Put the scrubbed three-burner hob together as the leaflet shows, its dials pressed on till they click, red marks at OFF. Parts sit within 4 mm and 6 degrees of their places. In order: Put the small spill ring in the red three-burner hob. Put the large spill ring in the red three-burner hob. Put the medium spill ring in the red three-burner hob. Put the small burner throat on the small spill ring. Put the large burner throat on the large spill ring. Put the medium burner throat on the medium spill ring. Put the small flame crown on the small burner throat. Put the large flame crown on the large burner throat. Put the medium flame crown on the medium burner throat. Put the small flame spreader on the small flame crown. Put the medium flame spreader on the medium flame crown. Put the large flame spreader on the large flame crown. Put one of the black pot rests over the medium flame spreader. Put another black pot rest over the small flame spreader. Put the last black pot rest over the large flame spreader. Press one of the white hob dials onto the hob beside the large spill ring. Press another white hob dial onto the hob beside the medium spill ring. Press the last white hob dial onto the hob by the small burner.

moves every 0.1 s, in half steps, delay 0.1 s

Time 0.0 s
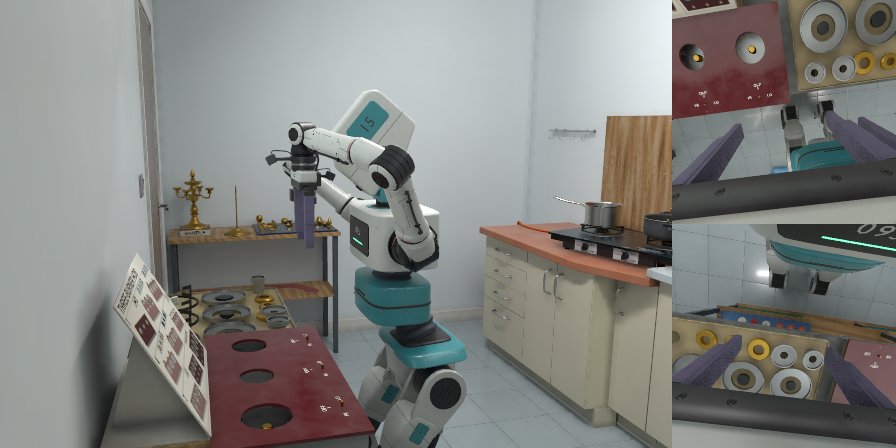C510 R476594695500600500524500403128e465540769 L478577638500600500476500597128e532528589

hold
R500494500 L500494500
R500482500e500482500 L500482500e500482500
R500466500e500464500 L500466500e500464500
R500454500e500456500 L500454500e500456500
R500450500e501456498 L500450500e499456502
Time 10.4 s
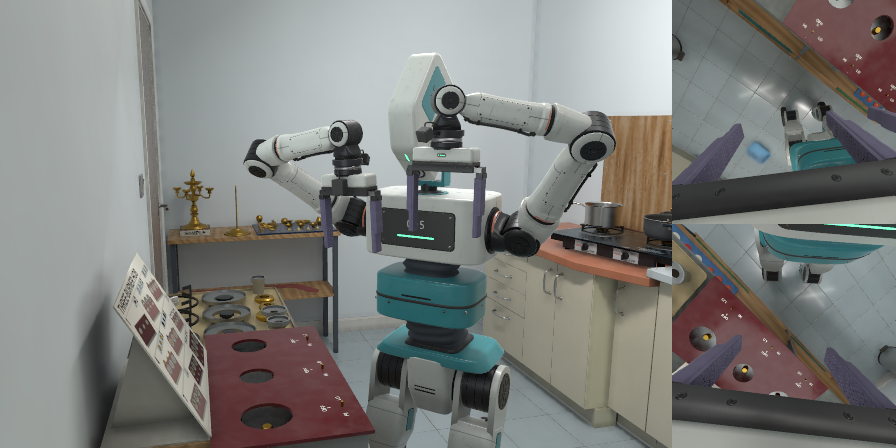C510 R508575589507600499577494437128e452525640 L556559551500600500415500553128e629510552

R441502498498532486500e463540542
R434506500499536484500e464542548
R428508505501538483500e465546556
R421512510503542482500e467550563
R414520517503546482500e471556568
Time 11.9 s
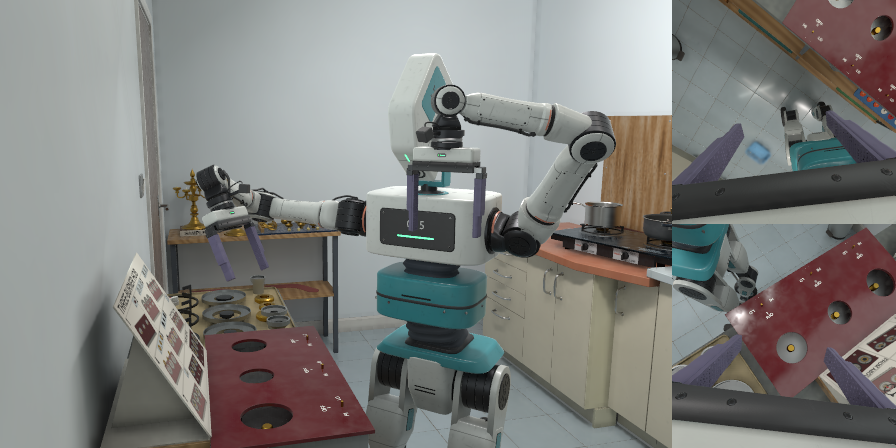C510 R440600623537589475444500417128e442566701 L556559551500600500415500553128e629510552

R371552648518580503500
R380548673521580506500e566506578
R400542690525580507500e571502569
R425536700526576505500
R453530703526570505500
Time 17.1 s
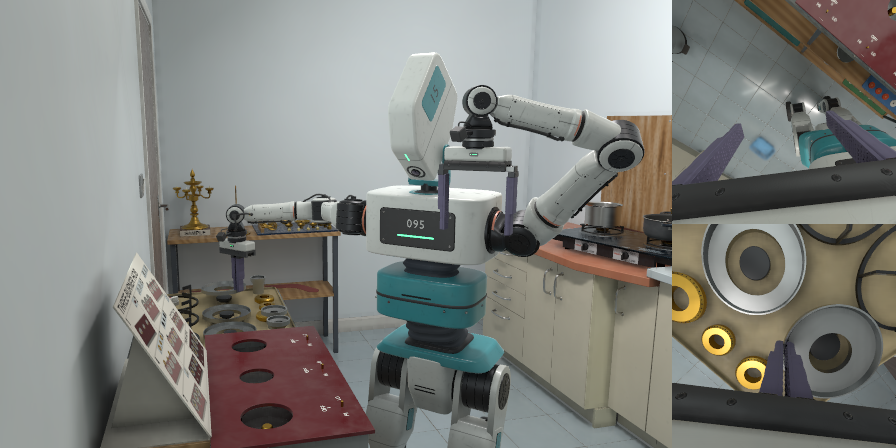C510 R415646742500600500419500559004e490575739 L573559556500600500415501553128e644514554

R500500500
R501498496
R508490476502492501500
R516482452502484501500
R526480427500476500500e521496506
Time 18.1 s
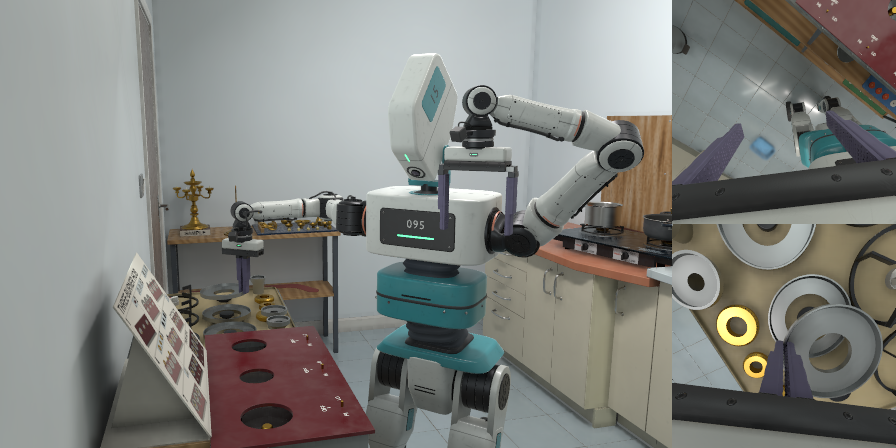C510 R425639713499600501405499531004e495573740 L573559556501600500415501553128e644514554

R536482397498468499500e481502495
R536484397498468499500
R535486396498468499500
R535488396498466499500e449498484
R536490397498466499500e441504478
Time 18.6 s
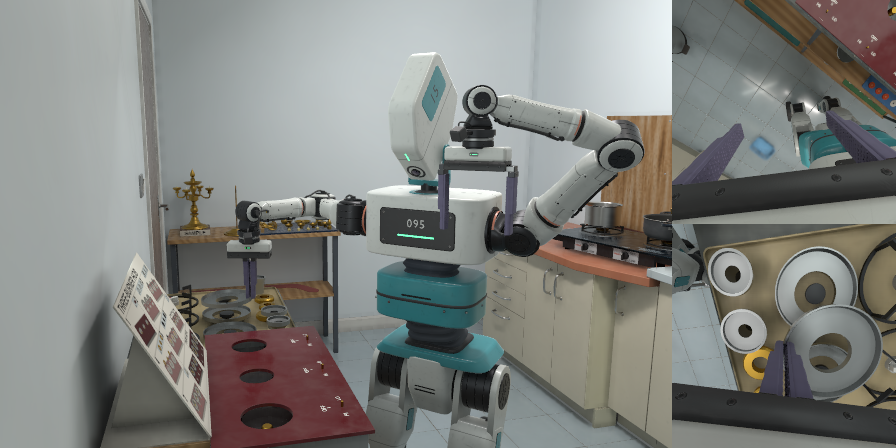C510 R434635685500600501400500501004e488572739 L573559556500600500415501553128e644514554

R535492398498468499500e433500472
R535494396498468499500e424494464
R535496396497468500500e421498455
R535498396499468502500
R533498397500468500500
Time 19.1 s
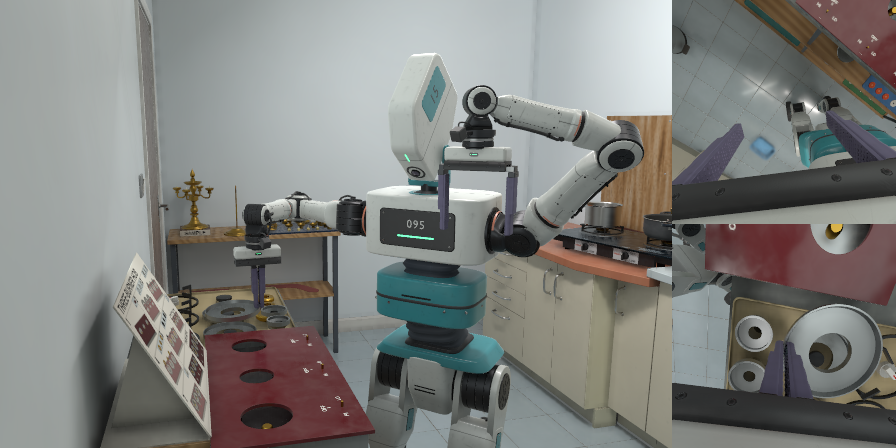C510 R445633653500600501406500467004e463571726 L573559556500600500415501553128e644514554

R533500397498468499500
R532498396497468500500
R532498396497468500500
R530498395498468499500
R527498392498468499500
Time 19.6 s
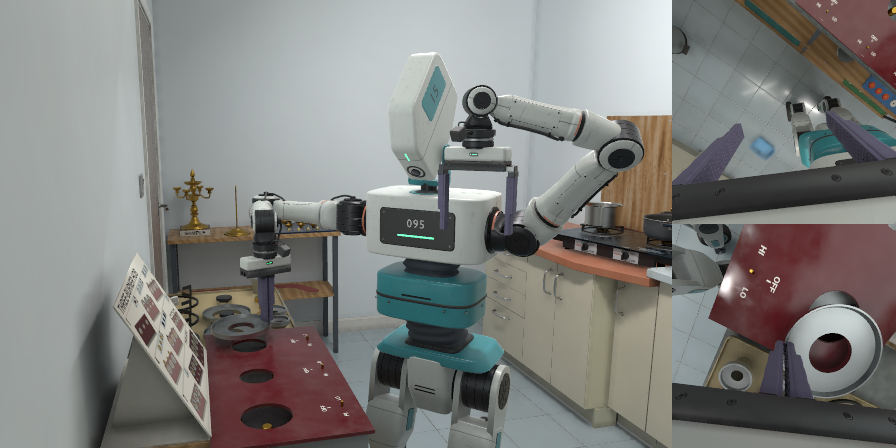C510 R453633628500600501418500442004e445568705 L573559556500600500415501553128e644514554

R524498393497468500500
R523498394497468500500
R521498393497468500500e482488385
R521498393499468502500
R519496396499468502500
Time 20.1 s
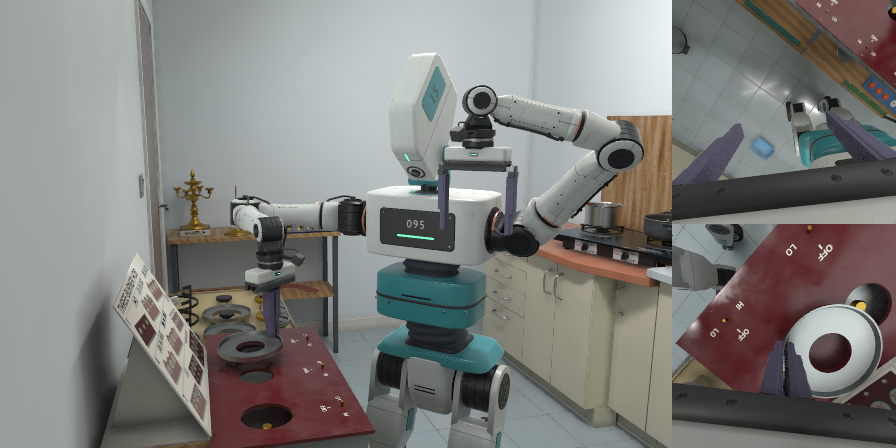C510 R460633598500600501440501420004e434567671 L573559556501600500415501553128e644514554

R517498412497474500500
R510498434497480500500
R504498465
R501500488
hold
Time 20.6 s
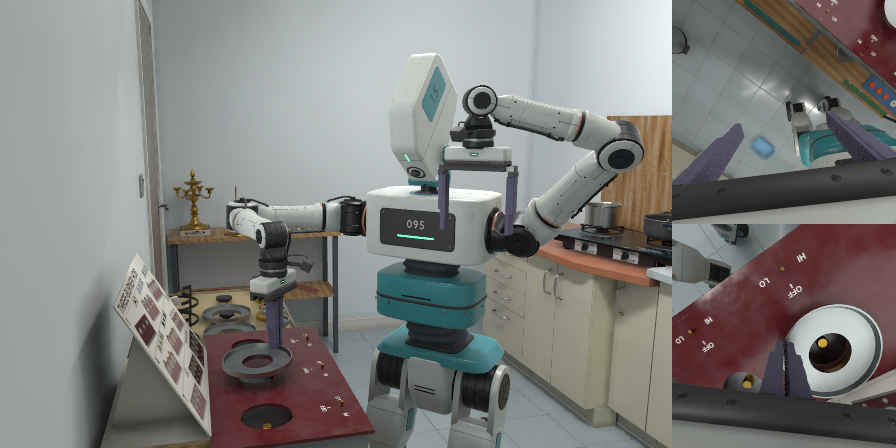C510 R463632581500600500455500411004e435566650 L573559556500600500415501553128e644514554

hold
R496514499
R497528498
R498532499
R500528500
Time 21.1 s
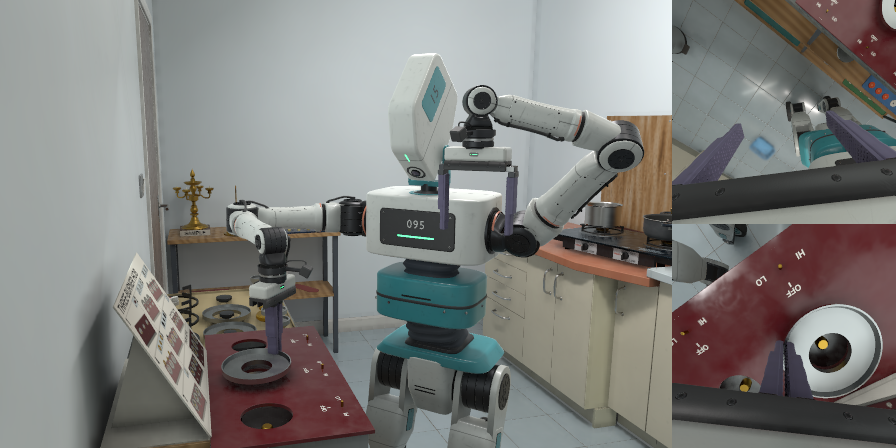C510 R463636580500600500455500411004e435567650 L573559556500600500415501553128e644514554

R500522500
R500516500
R499510502
R499504502500498500500
hold
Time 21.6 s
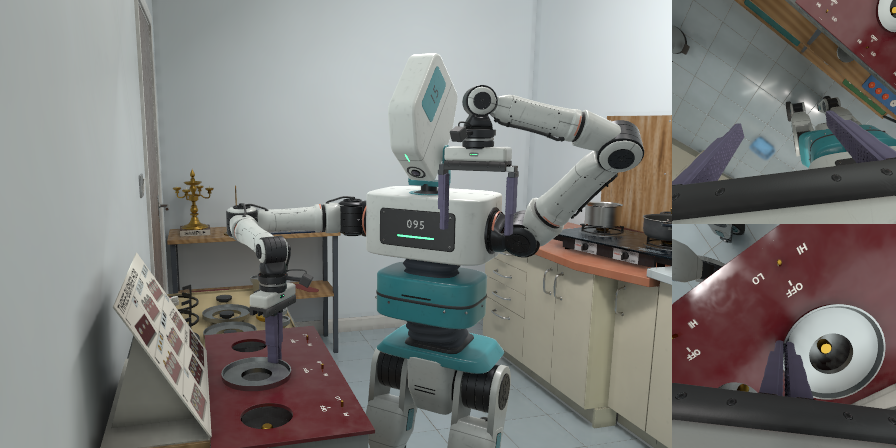C510 R463641580500600500455500411004e435569650 L573559556500600500415501553128e644514554

hold
R500500500501500498516
hold
hold
hold
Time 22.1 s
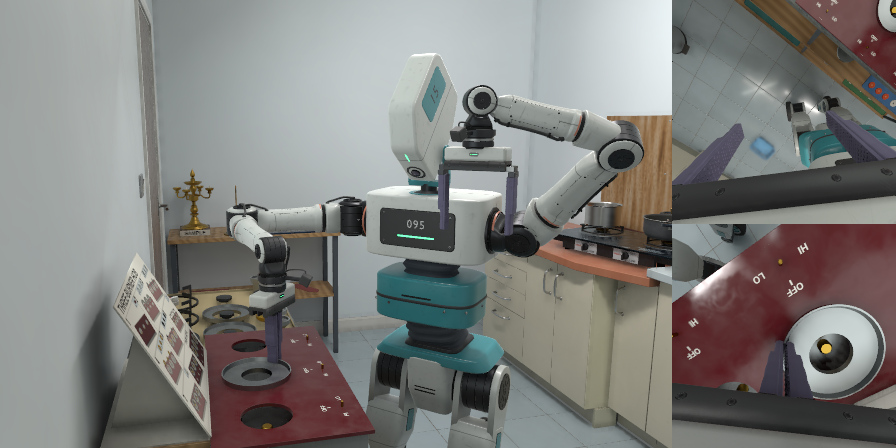C510 R463641580500600500456500410004e435569650 L573559556500600500415501553128e644514554

hold
hold
R500488500
R500468500
R493458512
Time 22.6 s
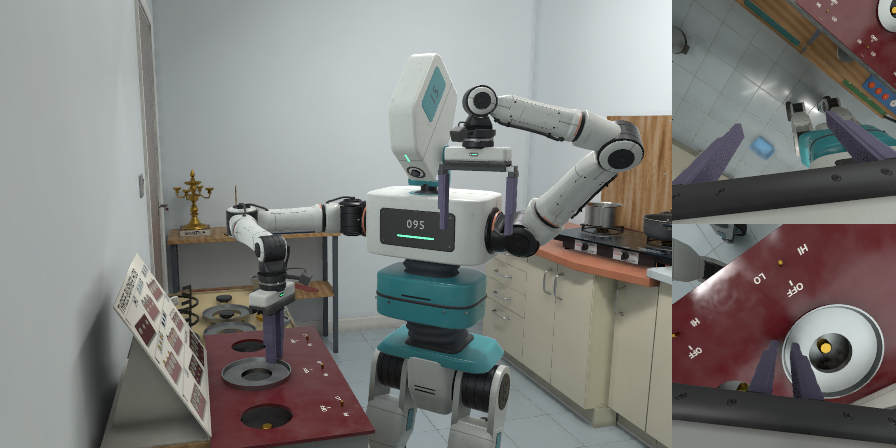C510 R463639580500600500456500410020e435569650 L573559556500600500415501553128e644514554

R480460535500502500503
R467472560500504500500
R455490582502504501500
R448502591502504501500
R448508594500504500500
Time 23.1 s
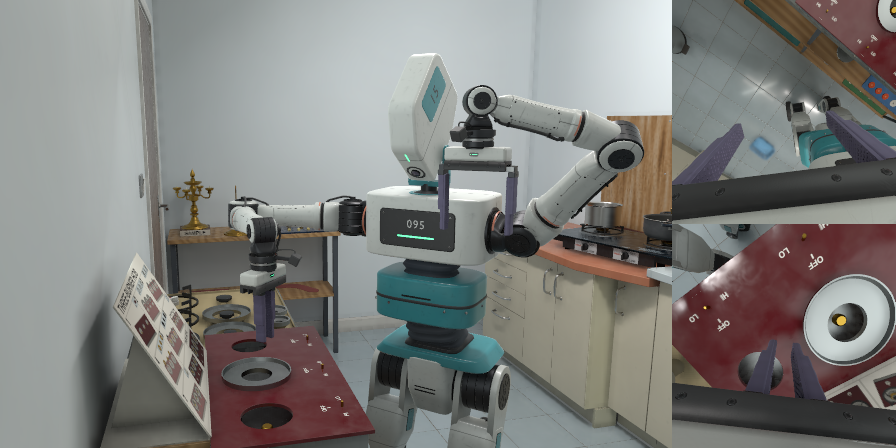C510 R453632597500600500453499412023e434567670 L573559556500600500415500553128e644514554

R448510594501504498500
R448510594503504500500
R447510593502504501500
R447510593502504501500
R450512592500504500500
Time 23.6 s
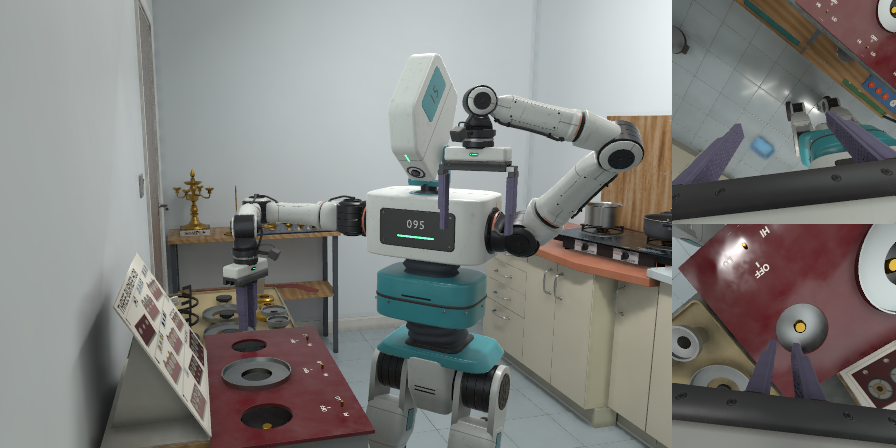C510 R440635621500600499450499413023e439568694 L573559556500600500415500553128e644514554

R450512592500504500500
R448512594503504500500
R447512593503504500500e545506560 Le501500498
R448512591502504501500e547510554
R448514591502504501500
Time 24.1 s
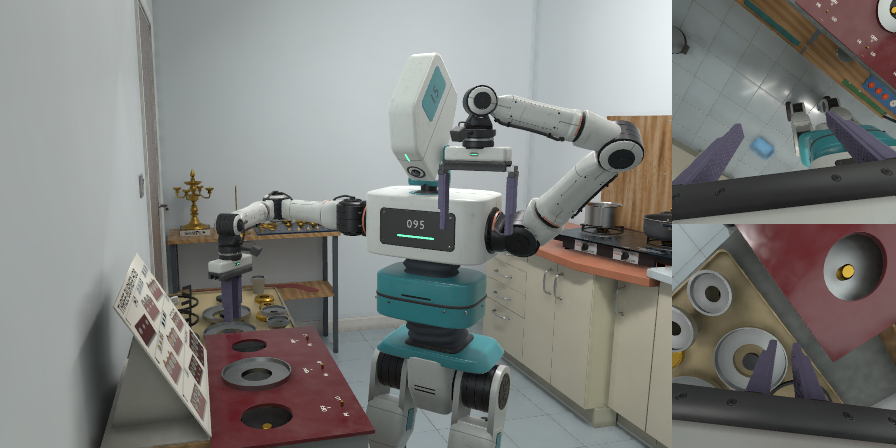C510 R424638649500600499447500415023e455569718 L573559556500600500415500553128e644514554

R448516594502504501500
R448516594500504500500
R447516593500504500500
R448516591502506501500e525502519
R450516592e519506515
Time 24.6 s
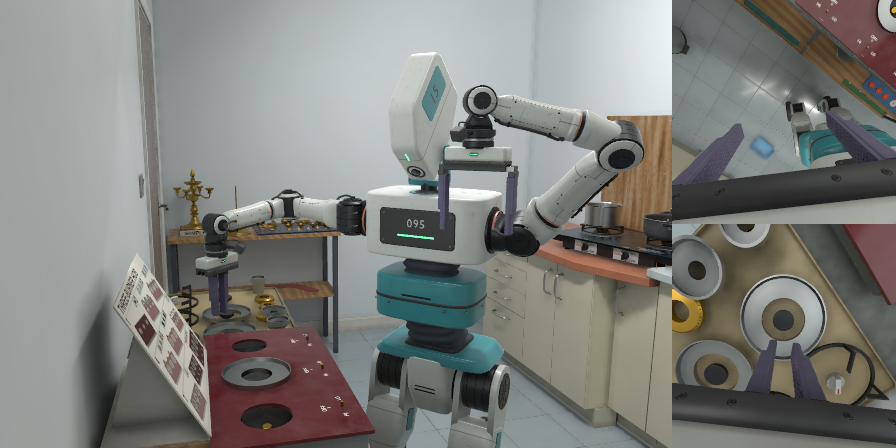C510 R411642672501600499444500417023e463569725 L573559556500600500415500553128e644514554

R448514591502504501500e516506509
R453514585502504501500
R462512566
R476508545502502501500
R489502517
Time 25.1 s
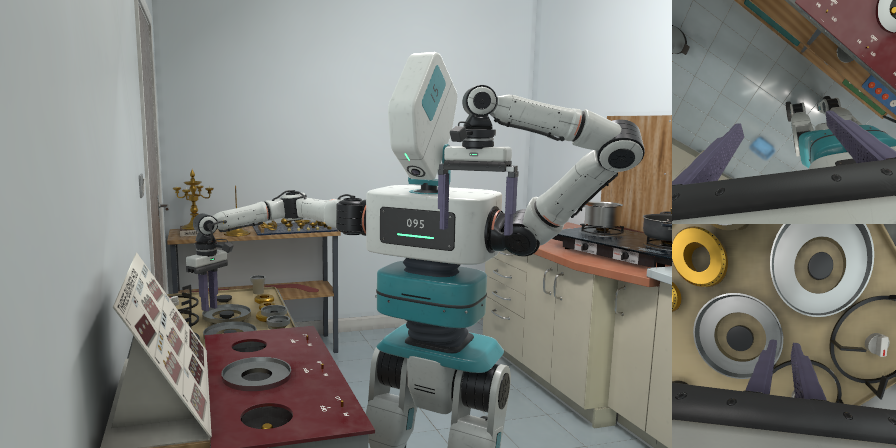C510 R399646694501600500441500419023e466570727 L573559556500600500415500553128e644514554

hold
hold
hold
R498522499
R500542497
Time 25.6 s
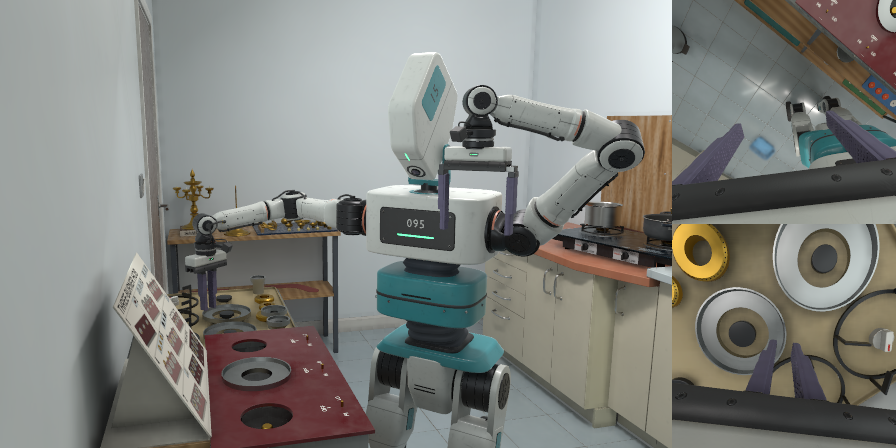C510 R398647695500600500441500419023e466569727 L573559556500600500415501553128e644514554

R500542497
R501532498e495508496
R500518500
hold
hold
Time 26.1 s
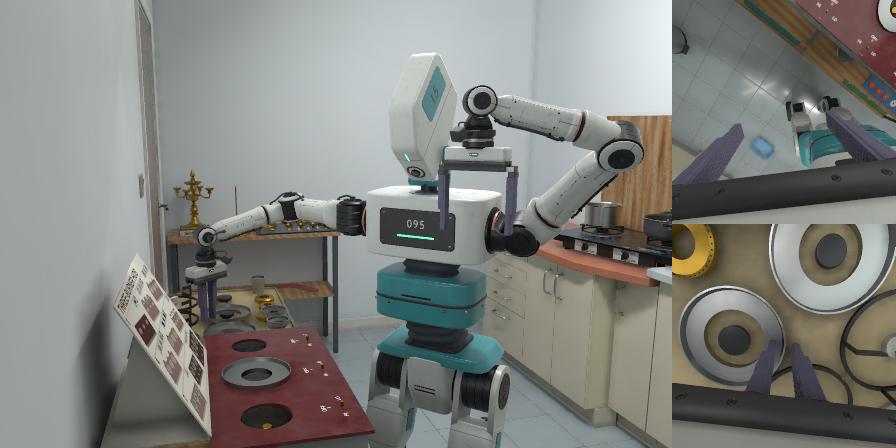C510 R398655694500600500441500419023e464571726 L573559556500600500415501553128e644514554

R502500501500500500477
hold
R500500500
hold
hold
hold
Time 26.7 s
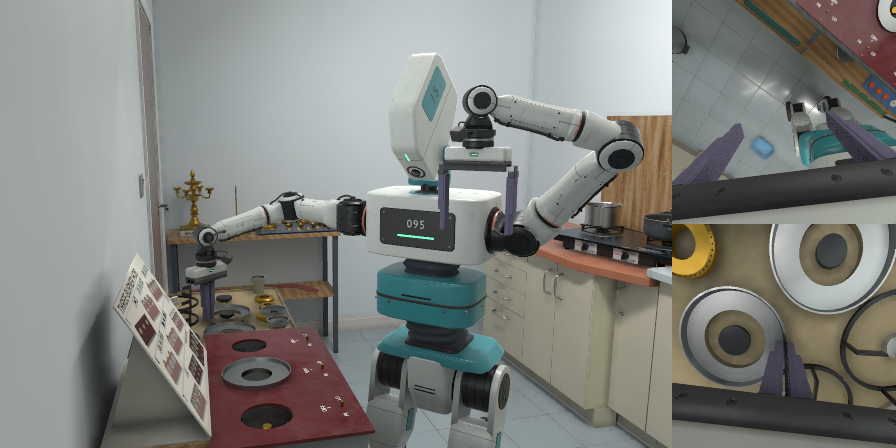C510 R399655694500600500441500419004e464570726 L573559556500600500415501553128e644514554

R500496500
R500480500
R500462500
R500454500
R500456500
R500472500
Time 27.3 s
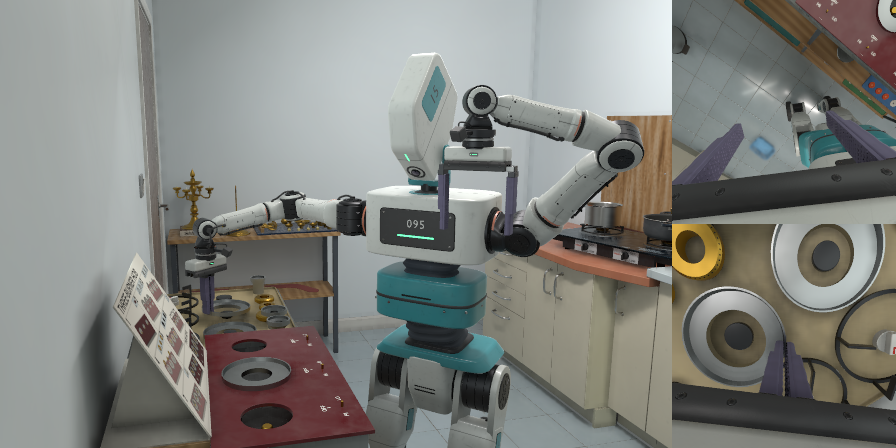C510 R398648694500600500441500419004e465570727 L573559556500600500415501553128e644514554

hold
R500500500
hold
R502498497500502500500
R507484478500508500500
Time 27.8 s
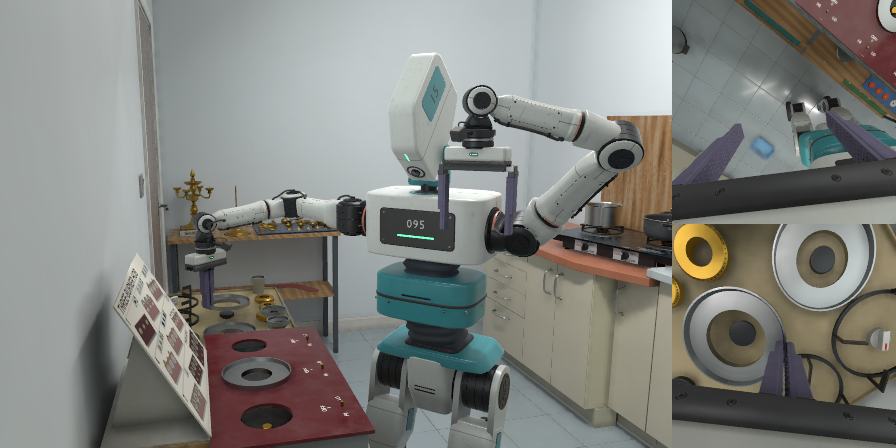C510 R399645694500600500440500420004e466569727 L573559556500600500415501553128e644514554

R515470454500514500500e494502495
R526462429501522498500e490506493
R532458412501530498500
R534462403500534500500
R535472398500534500500
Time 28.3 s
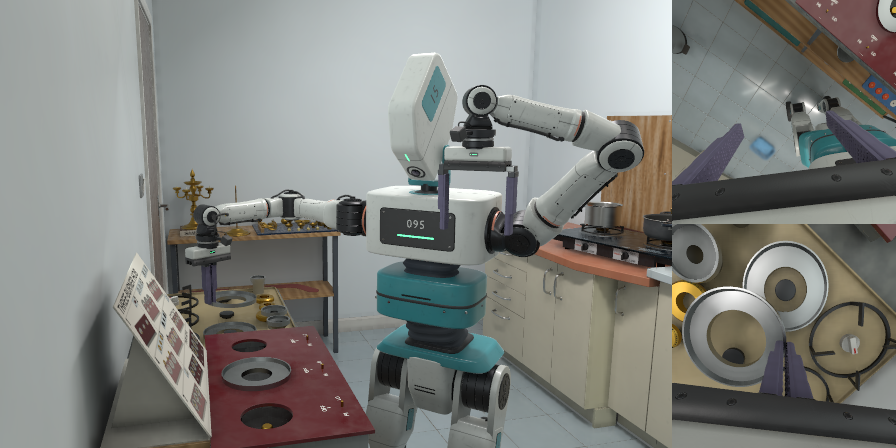C510 R405636677500600500426500433004e463569726 L573559556501600500415501553128e644514554

R536482397498536499500
R536488397498536499500
R536492397498536499500
R537492395498536499500
R537492395498536499500
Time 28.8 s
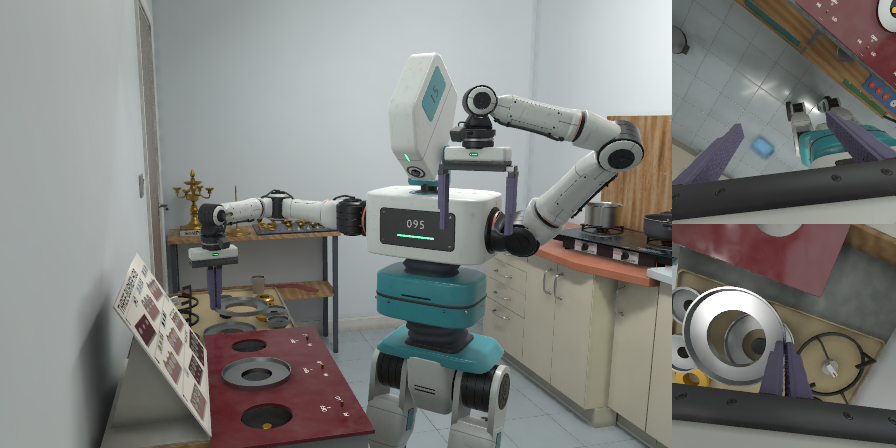C510 R416632646500600500406500465004e450568712 L573559556500600500415501553128e644514554

R537494395500536500500
R536494397500536500500
R536494397498536499500
R535494396498536499500e463494414 Le500500500
R536496394500536500500
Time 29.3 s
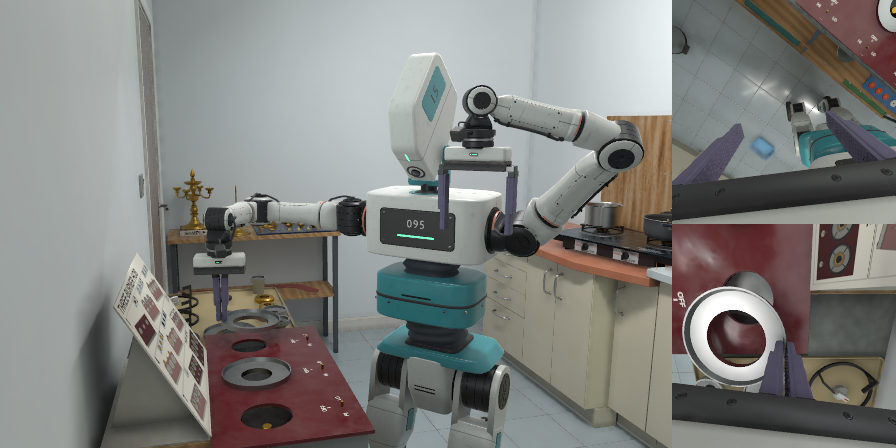C510 R425630620500600500400500495004e440568696 L573559556500600500415501553128e644514554

R536494394500536500500
R539498396498536499500
R536498397497536500500
R536498397497536500500
R537498395500536500500
